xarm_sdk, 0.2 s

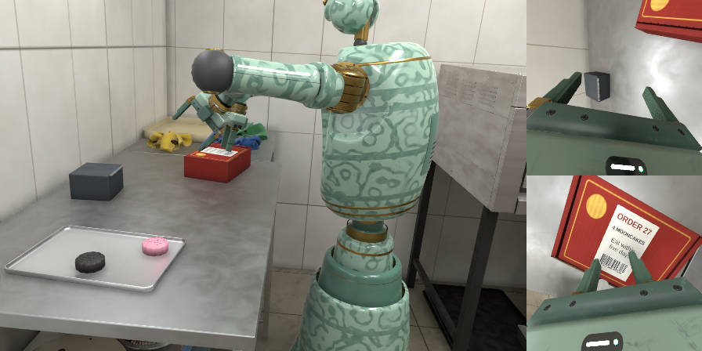R 511 -17 96, 18 19 -97, 70 -71 -1, 50. L 524 198 180, 71 5 -70, -70 -5 -71, 110. Base. Camera -152 1270 445, 36 -89 -30, -92 -39 5
right.set_servo_cartesian([510.6, -17.0, 95.9, -179.5, -14.9, 44.4])
right.set_gripper_position(388)
left.set_servo_cartesian([524.2, 198.2, 180.1, -134.4, -0.3, -86.0])
left.set_gripper_position(846)
base.move(0.0, 0.0, 0.0)

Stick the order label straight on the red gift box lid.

right.set_servo_cartesian([509.8, -17.1, 84.7, -179.7, -14.9, 44.5])
left.set_servo_cartesian([526.5, 202.4, 182.4, -135.1, -0.3, -86.0])
